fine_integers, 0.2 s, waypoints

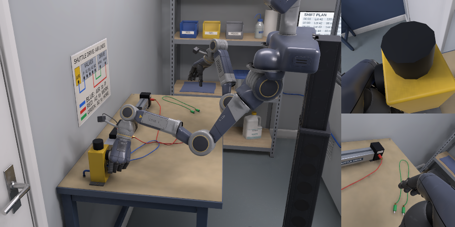R 460 -241 227, 15 15 -98, 71 -71 0, 96, tips 15 -12 123, 21 106 124, 4 106 125, -13 107 122, -28 104 102. L 604 405 32, 36 -3 -93, 38 -91 17, 0, tips 16 -43 103, 20 -50 106, 6 -45 62, -10 -43 56, -22 -42 51. Base. Camera -1 1348 725, 33 -87 -38, -94 -35 0
45991,-24129,22735,-28167,-11644,-2973,9600,1495,-1203,12307,2111,10565,12424,396,10633,12532,-1253,10668,12163,-2814,10436,10223,60395,40485,3172,29230,6299,5365,0,1562,-4310,10252,1963,-5034,10557,630,-4503,6206,-1035,-4290,5589,-2218,-4225,5077,0,0,0

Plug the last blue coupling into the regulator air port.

46055,-23984,22740,-28177,-11661,-2957,9600,1492,-1200,12307,2112,10562,12425,393,10631,12533,-1256,10666,12164,-2816,10434,10224,59955,40689,2957,29280,5779,5305,7,2162,-6510,8652,2463,-2834,8757,629,-4498,6213,-1070,-4241,5571,-2178,-4224,5066,-23,5,-3
